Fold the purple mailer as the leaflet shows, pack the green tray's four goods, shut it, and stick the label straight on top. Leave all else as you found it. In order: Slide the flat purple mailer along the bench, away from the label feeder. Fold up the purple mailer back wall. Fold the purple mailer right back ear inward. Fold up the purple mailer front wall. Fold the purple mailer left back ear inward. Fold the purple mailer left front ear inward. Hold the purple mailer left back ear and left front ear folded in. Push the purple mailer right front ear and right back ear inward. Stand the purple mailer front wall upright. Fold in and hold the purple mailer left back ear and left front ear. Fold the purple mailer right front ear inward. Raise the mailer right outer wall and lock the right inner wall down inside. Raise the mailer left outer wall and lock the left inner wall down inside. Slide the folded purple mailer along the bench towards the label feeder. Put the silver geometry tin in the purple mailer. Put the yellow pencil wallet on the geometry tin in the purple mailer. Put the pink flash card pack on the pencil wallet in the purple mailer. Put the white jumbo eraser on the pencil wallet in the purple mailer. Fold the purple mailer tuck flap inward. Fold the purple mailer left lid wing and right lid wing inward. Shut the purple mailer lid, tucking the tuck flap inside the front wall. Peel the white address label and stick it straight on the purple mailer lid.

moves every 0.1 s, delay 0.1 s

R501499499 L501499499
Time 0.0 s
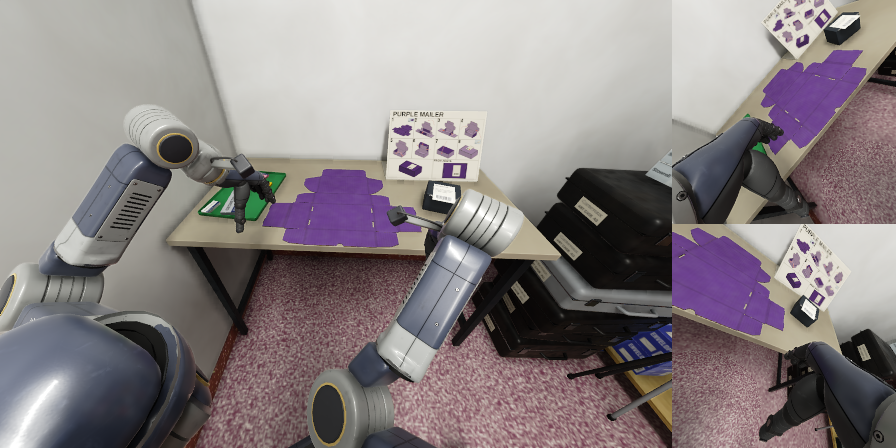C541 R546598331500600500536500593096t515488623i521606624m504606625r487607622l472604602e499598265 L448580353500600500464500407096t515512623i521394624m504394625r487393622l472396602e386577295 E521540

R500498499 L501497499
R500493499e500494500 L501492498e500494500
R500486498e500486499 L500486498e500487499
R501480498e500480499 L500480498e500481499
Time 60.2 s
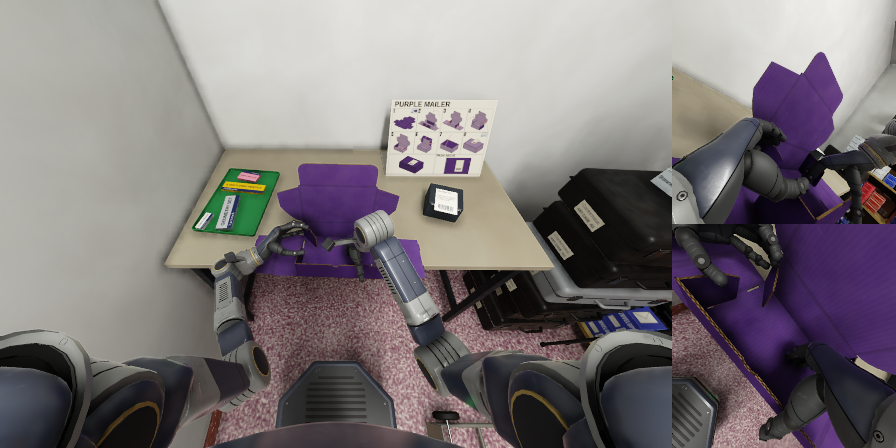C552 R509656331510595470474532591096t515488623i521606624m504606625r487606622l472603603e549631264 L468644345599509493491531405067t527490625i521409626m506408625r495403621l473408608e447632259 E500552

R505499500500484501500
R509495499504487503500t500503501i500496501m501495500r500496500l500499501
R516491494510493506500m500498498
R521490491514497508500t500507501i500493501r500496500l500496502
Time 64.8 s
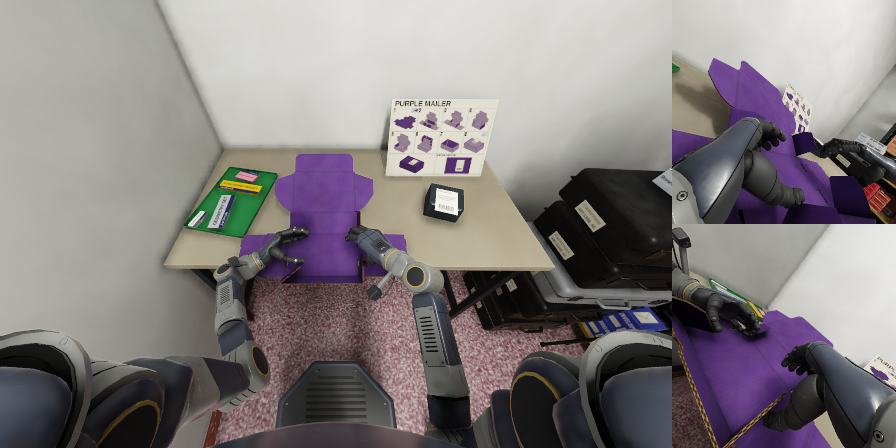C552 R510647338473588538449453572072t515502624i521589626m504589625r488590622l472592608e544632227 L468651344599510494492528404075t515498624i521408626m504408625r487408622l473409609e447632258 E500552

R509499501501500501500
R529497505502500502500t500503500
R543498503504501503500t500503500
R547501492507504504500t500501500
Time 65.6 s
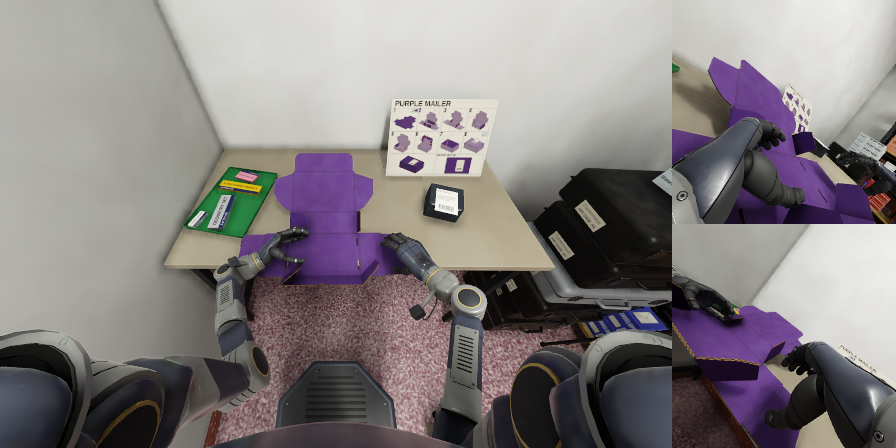C552 R540649331469577555462437567069t515505624i521589626m504590625r488590622l472592608e535629218 L468651344599510494492527404075t515498624i521408626m504408625r487407621l473409609e447632258 E500552

R538511470509506505500
R538511470509506505500
R535516471508506504500
R528525474506504503500 Lr501499500
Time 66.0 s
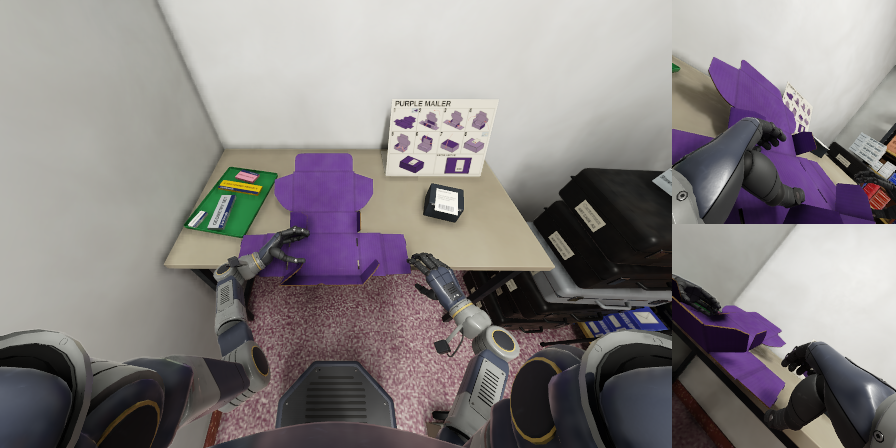C552 R556654318470567568473426561070t515505624i521589626m504590625r488590622l472592608e529627216 L468651344599510494492527404075t515498624i521408626m504408625r487407621l473409609e447632258 E500552

R519534478503502502500
R512541481
R506546487500500500500
R501547498 Lr499500500
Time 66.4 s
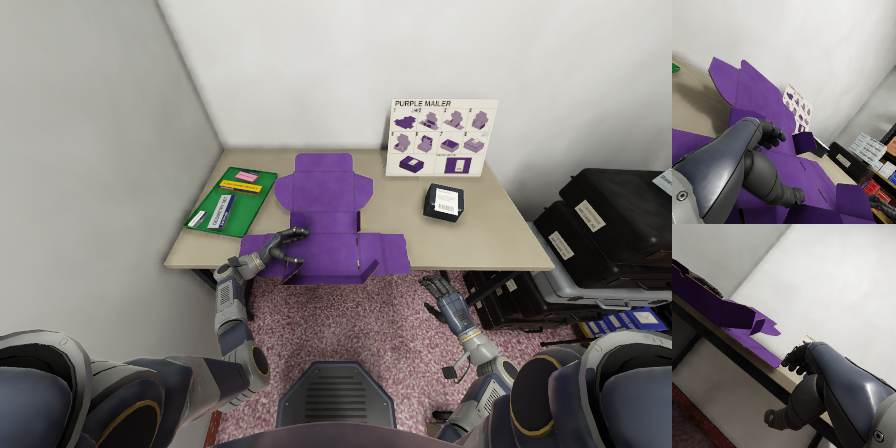C552 R562671310470564571476423559070t515505624i521589626m504590625r488590622l472592608e530629221 L468651344599510494492527404075t515498624i521408626m504408625r488407621l473409609e447632258 E500552

R496539513
R490522530
R488507532
R493501517
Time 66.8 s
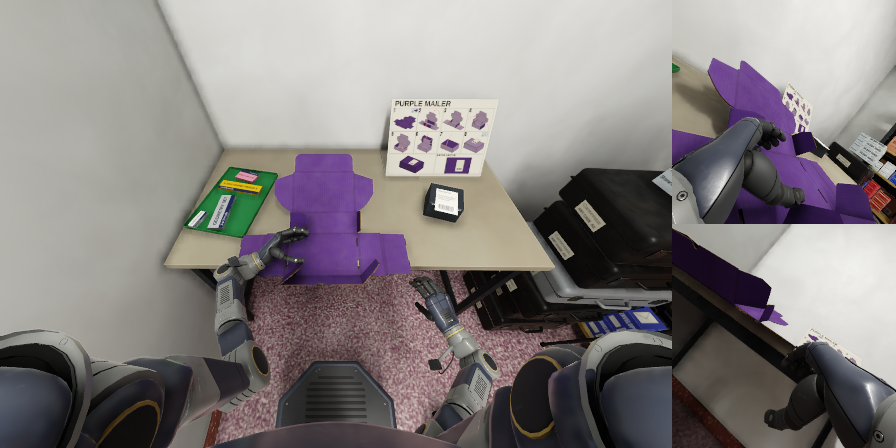C552 R559682320470564571475423559070t515505624i521589626m504590625r488590622l472592608e535632228 L468651344599510494492527404075t515498624i521408626m504408625r488407621l473409609e447632258 E500552

hold
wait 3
R500499500
Lr500501501
R500499500
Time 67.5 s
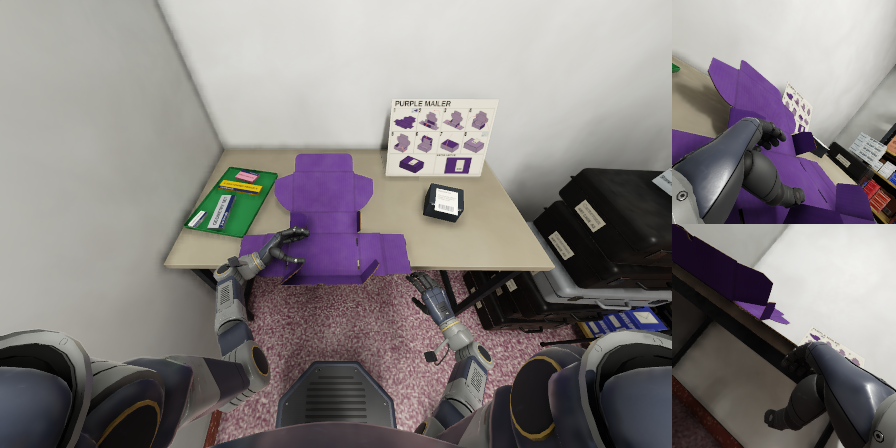C552 R559682321470564571475423559070t515505624i521589626m504590625r488590622l472592608e536632228 L468651344599510494492527404075t515498624i521408626m504408625r488407622l473409609e447632258 E500552

hold
Lt499501499
Lr499499499
R499498491t500503500m500499500r500498500l500498501
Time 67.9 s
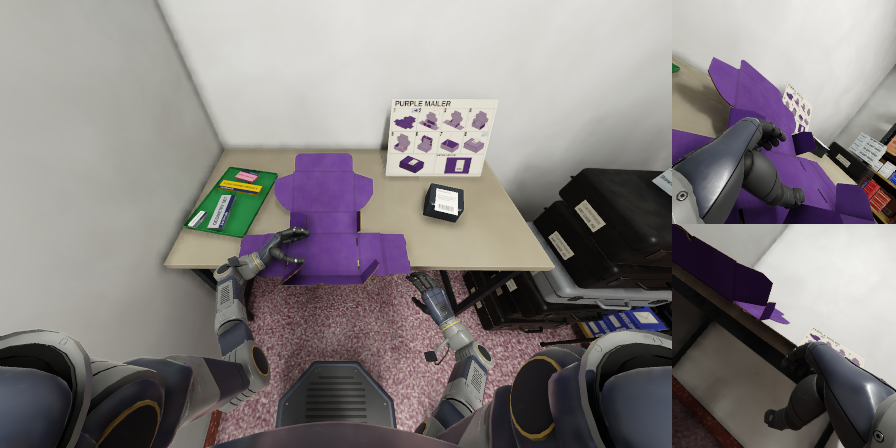C552 R559682322470564571475423559070t515505624i521589626m504590625r488590622l472592608e536632228 L468651344599510494492527404075t515498624i521408626m504408625r488408622l473409609e447632258 E500552

R496493472t500509500i500496500m500498500 Lt499501500
R488486464500500502500t500501500i500501500m500499500r500497500l500497501
R476478473500499506500t500508500i500496500m500497500
R474478486500498506500t500497500i500499500m500498500e481489482 Lr500498500
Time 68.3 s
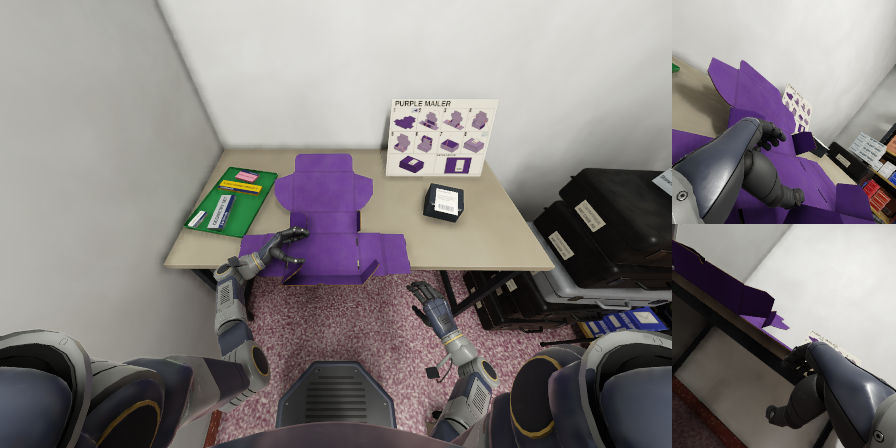C552 R553676310467563570478423559063t515510624i521587626m504588625r488587622l472589609e529628218 L468651344599510494492527404076t515499624i521408626m504408625r487408622l473409609e447632258 E500552

R486487495500499504500e485495498
Rt500496500e489500509 Lr501498500
R500500500e492501512
Re492501512 Lt499500501
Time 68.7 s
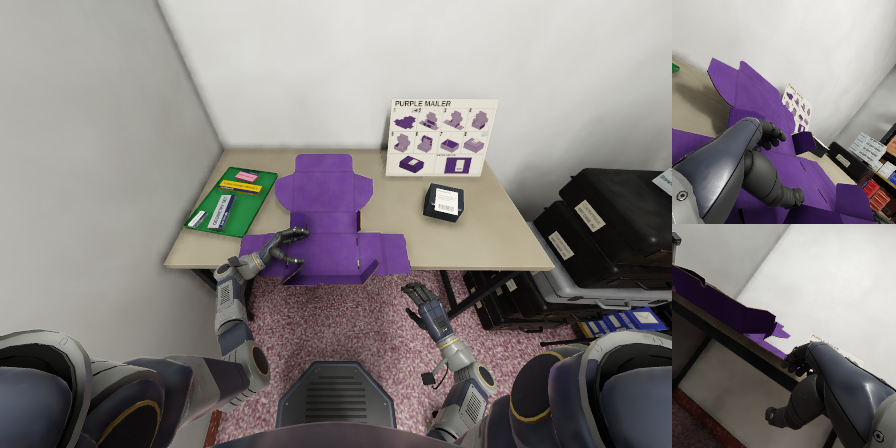C552 R549673309465562570480422559063t515508624i521586626m504586625r488587622l472589609e523626219 L468651344599510494492527404076t515499624i521408626m504408625r488407622l473409609e447632258 E500552

R499499499t500501500i500499500m500499500r500499500l500499500e491501512
R487490496500499503500t500504500e482495508
R472478492500498506500t500501500m500498500r500498500e469487503
R465471490500498508500t500504500i500498500l500499500e464482500
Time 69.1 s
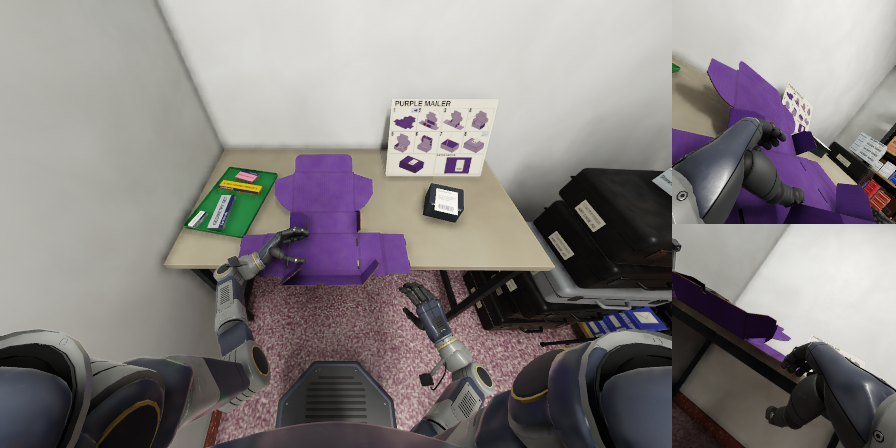C552 R543668307461561569483421559060t515510625i521585626m504585625r488586622l472587609e514624223 L468651344599510494492527404075t514498625i521408626m504408625r488407622l473409609e447632258 E500552

R463469490500498508500t500501500i500499500e464479499 Lt500500499
R463469491501498509500t500504500i500499500m500499500r500498500l500498500e466476499
R463470491501498509500t500501500i500499500m500498500l500499500e467474501 Lr499500499
R462474493500498508500t500503500m500499500r500497500l500498500e469473500 Lt501501500
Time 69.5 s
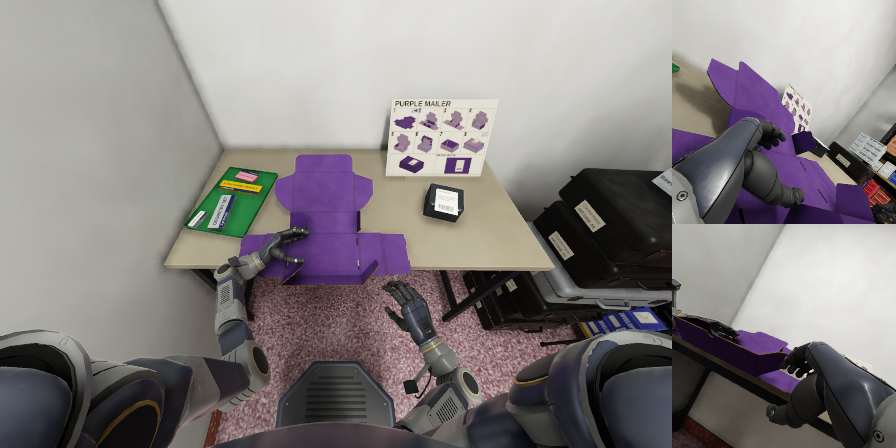C552 R527655303452555568491420559056t515513625i521584626m504584625r488584622l472585610e499614223 L468651344599510494492527404075t515498624i521408626m504408625r488407622l473409608e447632258 E500552

R459479496500498507500t500510499i500494500m500497500r500496500l500496500e471472501
R455487501500499506500t500502500i500495500m500496500e475473500
R453494506500499505500t500505500r500495500l500495500e481476498 Lr500499500
R454500510500499505500t500499500i500498500r500498500l500500499e487481499
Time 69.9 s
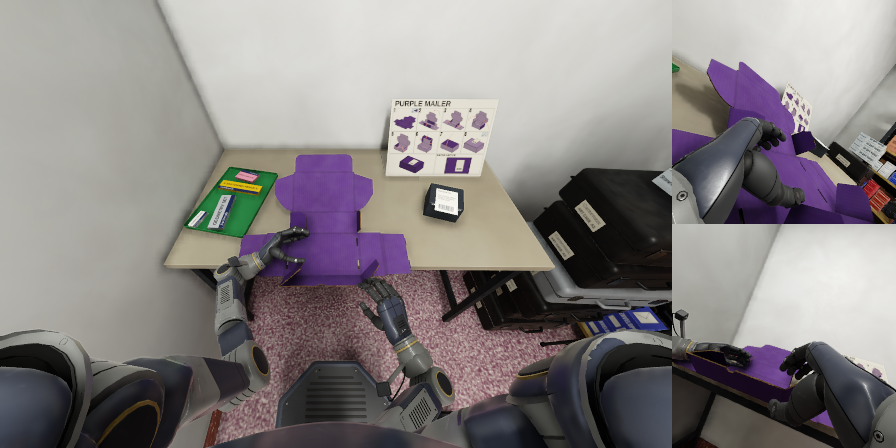C552 R507648304446551567498419559047t515518624i521579626m504580625r488579622l472581610e488601222 L468651344599510494492528404075t515498624i521408626m504408625r487408621l473409608e447632258 E500552

R457504513500499504500t500501500i500498500r500494500l500495500e491487502
R471513522t500509498i500494499m500497499l500495500e498502510 Lr500499501
R488522532501500501500t500504500i500494500m500494500r500495500l500495500e507518519 Lt499500500
R499518525t500503500i500495500m500489500r500495500l500496500
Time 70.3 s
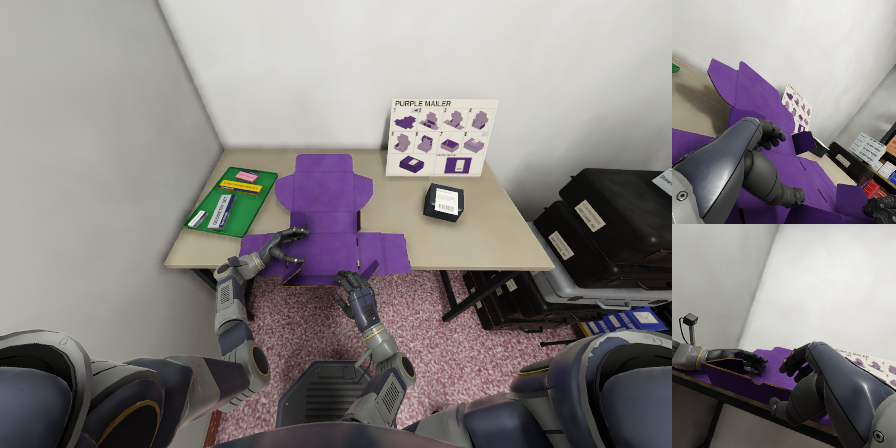C552 R494654314443548567500419559036t515524623i521573625m504576625r488573622l472575609e487602227 L468651345599510494492528404075t516498624i521408626m504408625r487407622l473409608e447632258 E500552

R502507509t500501501i500496500m500496500r500495500l500495500
R502501500i500495500m500495500
Rt500503500i500495500m500495500r500496500l500495500
Rt500504500i500495500r500495500l500495500 Lt499501500
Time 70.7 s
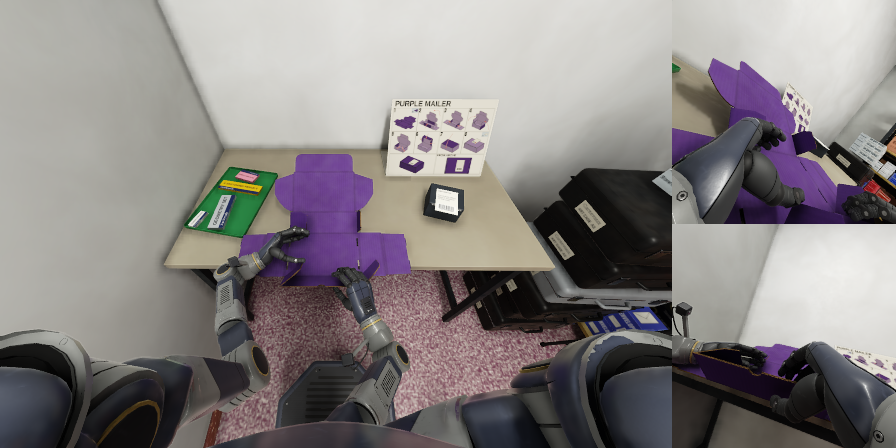C552 R495656316443548567500419558028t516525624i521567625m504568625r488568622l472570609e488604228 L468651344599510494492527404075t515498624i521408626m504408625r487407622l473409608e447632258 E500552

Rt499504500i500495500m500495500r500495500l500495500
Rt499504500i500495500m500495500r500495500l501494500
Rt500504500i500495500m500495500r500495500l501494500 Lr500499499
Rt500504500i500495500m500495500r500494500l500494500
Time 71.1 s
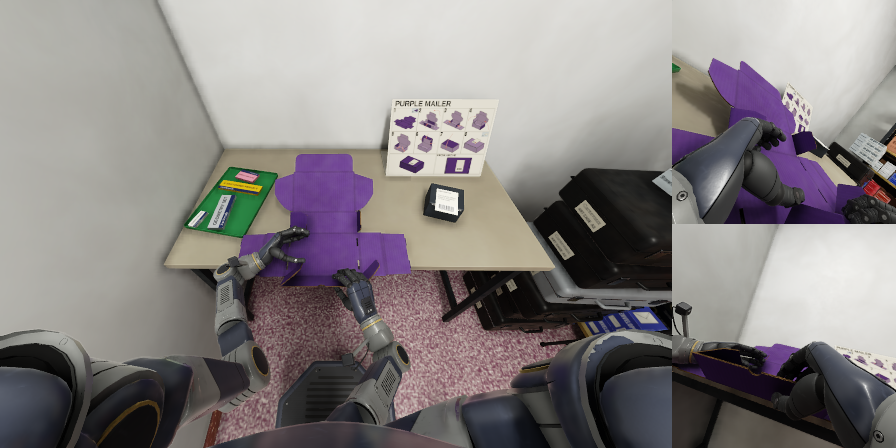C552 R495656316443548567500419558017t515530624i521561625m504562625r488561622l473562609e488604228 L468651344599510494492527404075t515498625i521408626m504408625r487407622l473409608e447632258 E500552

Rt500504500i500495500m500495500r500494500l500495500
Rt500504500i500494500m500495500r500494500l500494500
Rt500504500i500494500m500495500r500494500l500494500
Rt500505500i500494500m500495500
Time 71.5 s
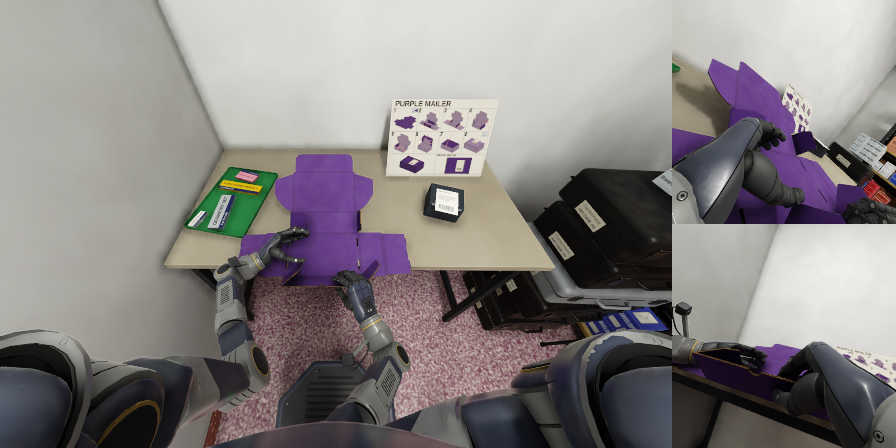C552 R495656316443548567500419558006t515534624i521554626m504556625r488554622l472555610e488604228 L468651344599510494492527404075t515498625i521408626m504408625r488408621l473409608e447632258 E500552

Rt500501500m500497500r500497500l500497500
Rt501508498i500496498m500499499r500497500l500497500
Rt502516494i500492496m500498498 Lt500502499r500499500
Rt503525489i499488494m500496497
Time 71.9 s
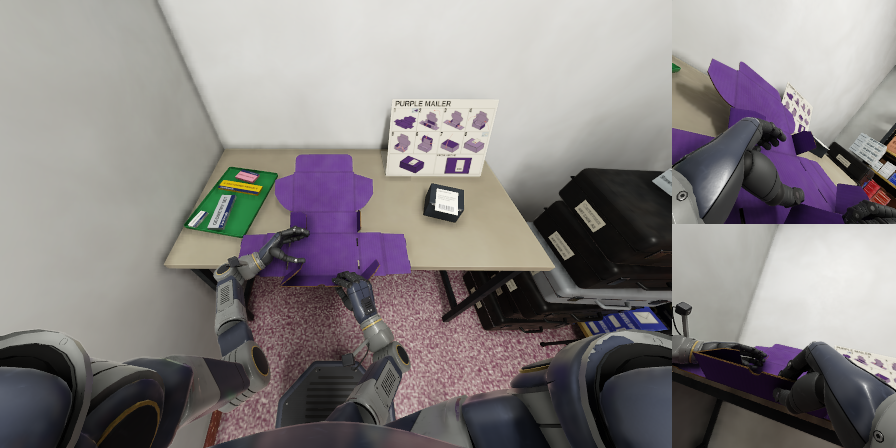C552 R495656316443548567500419559000t515537624i521551625m504552624r488550622l472551610e488604228 L468651344599510494492527404075t515498624i521408626m504408625r488407621l473409608e447632258 E500552

Rt502523490r501495498
Rt502523490i498486494m500495498r501494497l501498499
Lr500499501
hold
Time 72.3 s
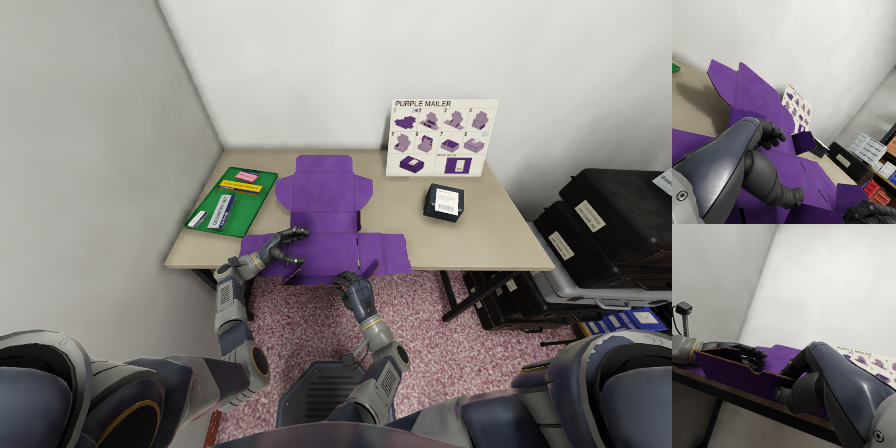C552 R495656316443548567500419558000t515539624i518551625m504551624r487550622l472550609e488604228 L468651344599510494492527404075t515498624i521408626m504408625r488407622l473408608e447632258 E500552

Lt500503500
hold
L501494499
L501488499t500503500r500500499
R505500497 L499484498
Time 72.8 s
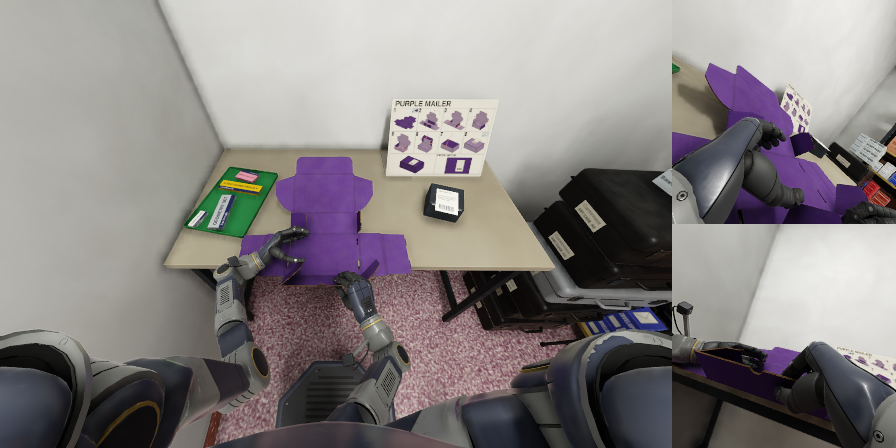C552 R495655316443548567500419558000t515539624i518551625m504551624r487550622l472550609e488604228 L468649344599510494492527404076t515499624i521408626m504408625r488407622l473408608e448632257 E500552

R511501495 L498484497t500501500
R515501494 L497485496
R515501493 L497485495t500500501
R514501493 L496485494
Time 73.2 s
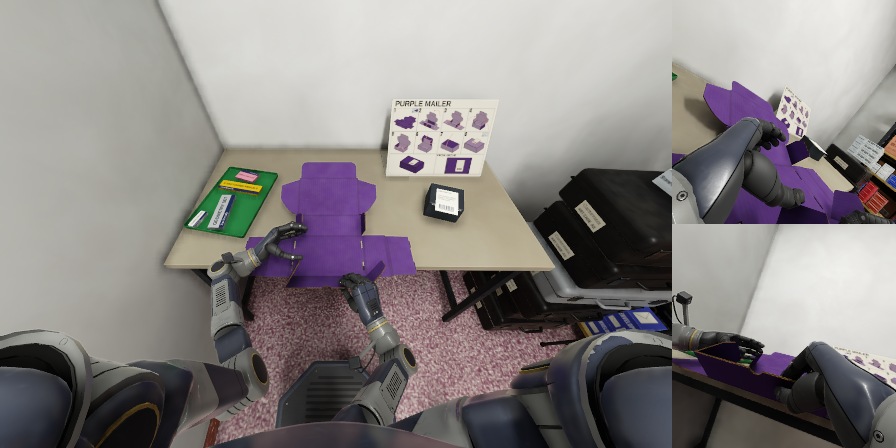C552 R500655314443548567500419558000t515539624i518551625m504551624r487550622l472550609e490605227 L467642343599510494492527404077t515500624i521408626m504408625r488407621l473408608e447633254 E500552

R515501493l500499500 L495486494t500499500m500499500l500497499
R515500493 L497487495502502506500
R514500494 L500487497504504513500
R509500496 L501486498505505516500
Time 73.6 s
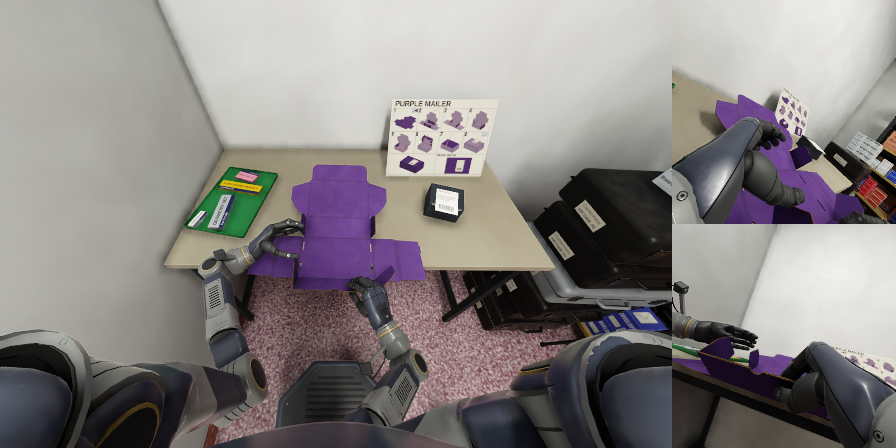C552 R506655312443548567500419558000t515539624i517551625m504551624r487550622l471550609e492608227 L465637341598519492486529405076t515499625i521408626m504408625r488407621l473406607e447633254 E500552

R504501498 L501487499505505517500
L502488498505505518500
R501500499t502522491i502486494l500498499 L503489498505505518500
L505491497505506517500
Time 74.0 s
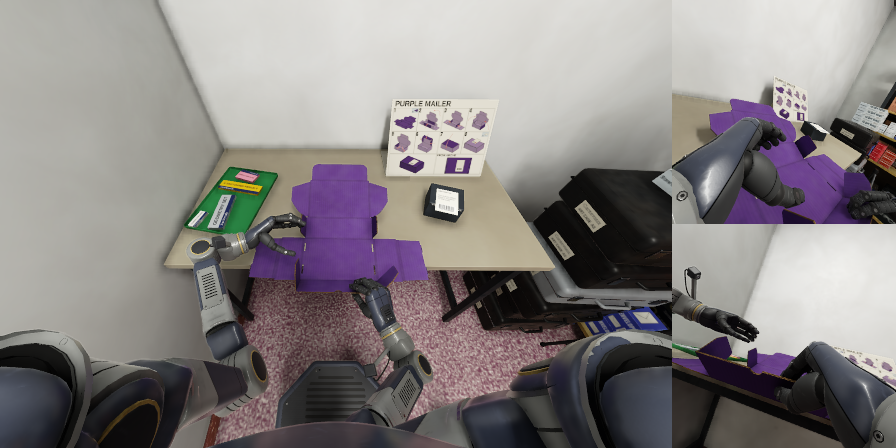C552 R507656311443548567500419558000t515539624i518551625m504551624r487550622l471550609e492608227 L466633340588545487471530409076t515499624i521408626m504408625r488407621l473406607e447632257 E500552

L506492497505506517500t500501500i500499500r500499500
L507493498505505517500
L508495497505505517500
L509496497505506517500
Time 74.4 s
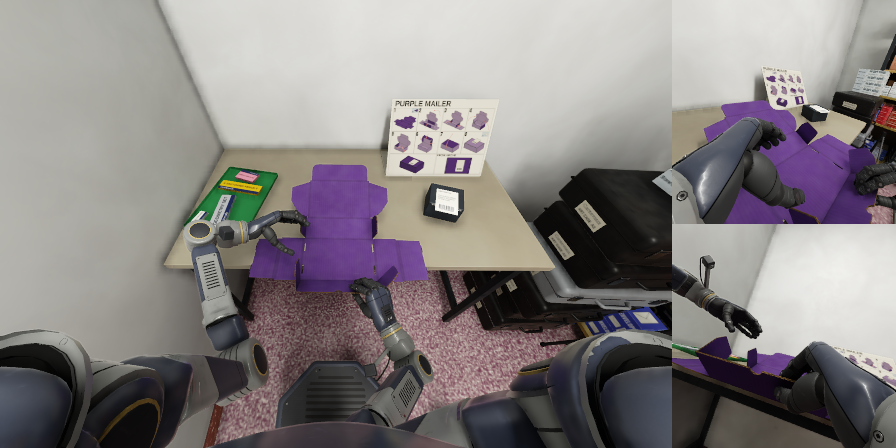C552 R507656311443548567500419558000t514538624i519551625m504551624r487550622l471549609e492608227 L468631339572567485457527414077t515500624i521407626m504408625r488406621l473406607e447631260 E500552

L509496497505505517500m500499501l500499500
L509497497505505517500
Ri501487495 L510498497505505517500m500499500
L511498497505506517500
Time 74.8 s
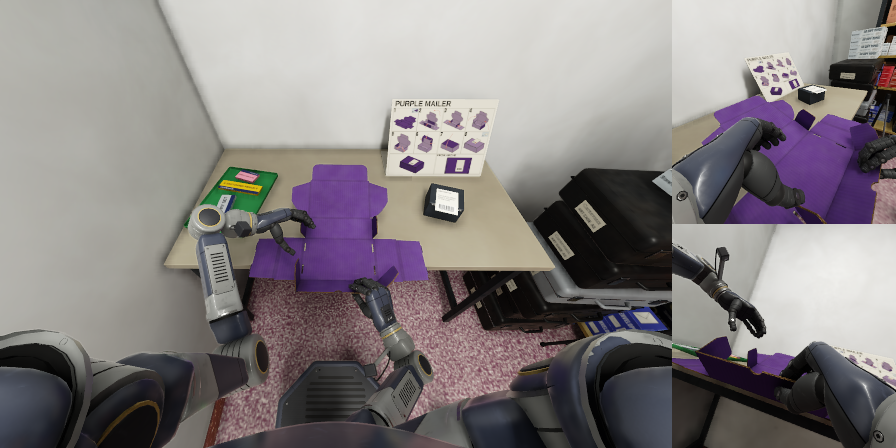C552 R507656311443548567500419558000t515538624i520551625m504551624r487550622l471549609e492608227 L470631339551585485444520420078t515500624i521407626m504406626r488406621l473406607e447631263 E500552

L511499497505506517500t500501500i500499500
Rt501523490i498489495l500499500 L511500497505505517500
L511501497505505517500
L511502497505505518500
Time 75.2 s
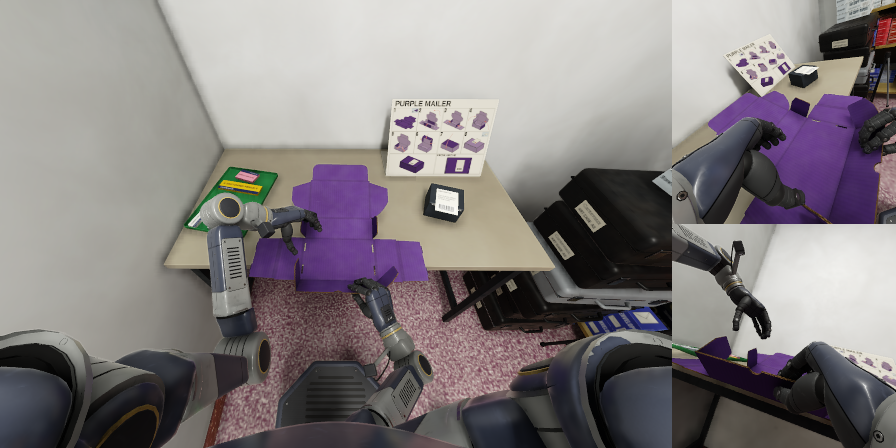C552 R507656311443548567500419558000t515538624i521551625m504551624r488549622l472549609e492608227 L474632338527596489434510426080t515501624i521406626m504406625r488406621l473406607e448630265 E500552

L512504496505505518500r500499500
L513508496505505517500
L514514497505505516500
L514529497504504511500
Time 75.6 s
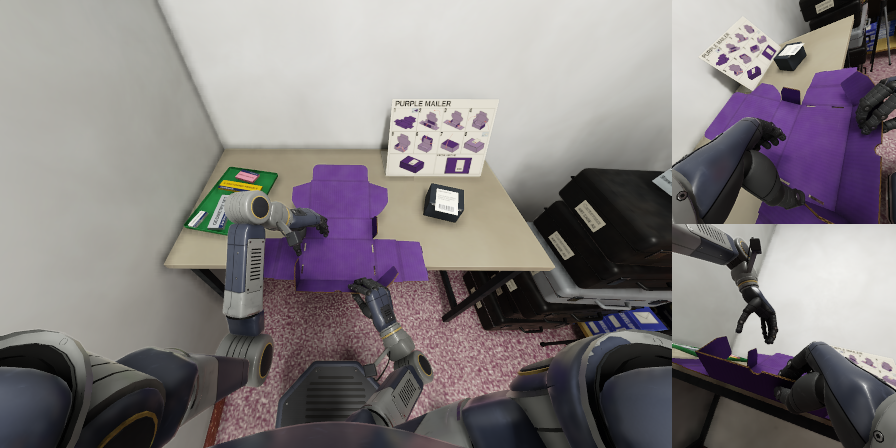C552 R507656311443548567500419558000t515538624i521551625m504551624r488549622l472549609e492608227 L478636337500600495427497431080t515501624i521406626m504406625r488405621l473406607e449630264 E500552

L513542498502502505500
L508533498
L503513499
hold
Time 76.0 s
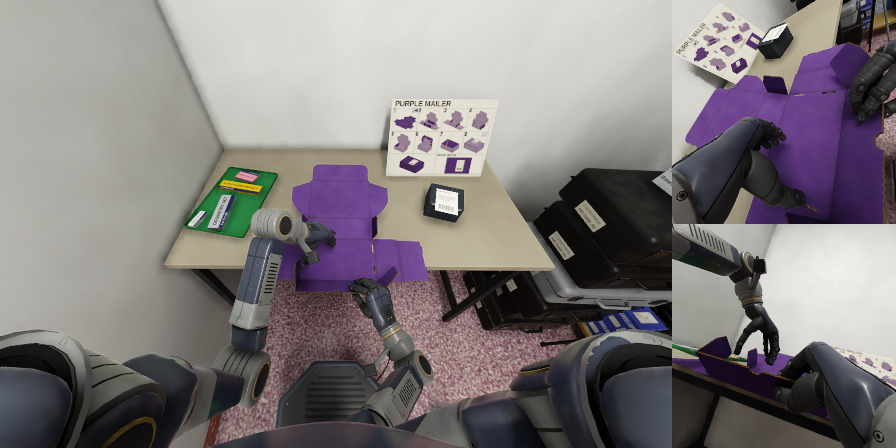C552 R507656311443548567500419558000t515538624i521551625m504551624r488549622l472549609e492608227 L482648337496600497426494433080t515501624i521406626m504406625r488405621l473406607e448632258 E500552

hold
Rt500522491l501499499
hold
hold
L500499499
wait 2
R501500504499499501500t501526488i499486494m501494497 L501514499
R501500508t502530485i498484492m501493496r501494497 L502528500
